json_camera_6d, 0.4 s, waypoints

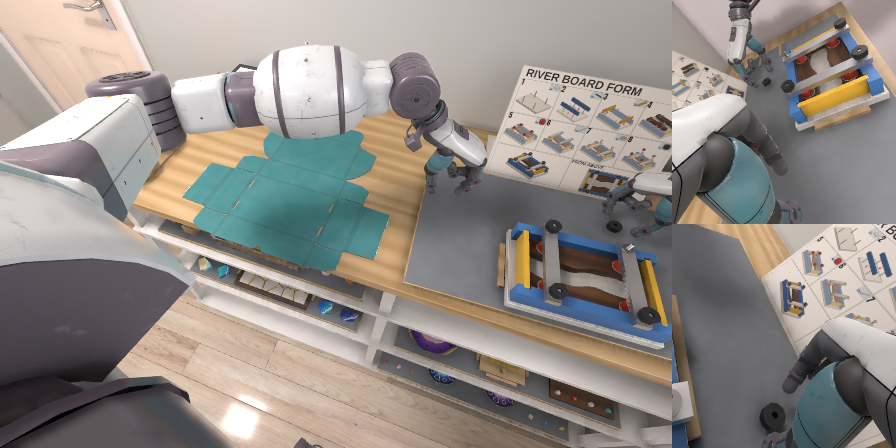R 676 -12 772, 1 59 81, -45 -72 53, 32, tips 21 22 153, 22 94 155, 9 54 93. L 241 -79 711, 1 59 81, -100 -4 3, 18, tips 21 -31 153, 23 -85 155, 9 -54 93. Base. Camera 676, 0 -59 -81
{"right": {"position": [0.676, -0.012, 0.772], "rotation": [-0.891, 0.370, -0.263, -0.453, -0.719, 0.527], "gripper": 0.032, "thumb": [0.021, 0.022, 0.153], "index": [0.022, 0.094, 0.155], "middle": [0.009, 0.054, 0.093]}, "left": {"position": [0.241, -0.079, 0.711], "rotation": [-0.049, 0.809, -0.586, -0.999, -0.037, 0.033], "gripper": 0.018, "thumb": [0.021, -0.031, 0.153], "index": [0.023, -0.085, 0.155], "middle": [0.009, -0.054, 0.093]}, "base": [0.000, 0.000, 0.000]}

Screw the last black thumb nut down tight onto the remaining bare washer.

{"right": {"position": [0.677, -0.004, 0.784], "rotation": [-0.891, 0.367, -0.266, -0.453, -0.725, 0.518], "gripper": 0.022, "thumb": [0.021, 0.029, 0.153], "index": [0.022, 0.090, 0.155], "middle": [0.009, 0.054, 0.093]}, "left": {"position": [0.241, -0.078, 0.711], "rotation": [-0.049, 0.809, -0.586, -0.999, -0.038, 0.032], "gripper": 0.018, "thumb": [0.020, -0.031, 0.153], "index": [0.023, -0.084, 0.154], "middle": [0.009, -0.054, 0.092]}, "base": [0.000, 0.000, 0.000]}
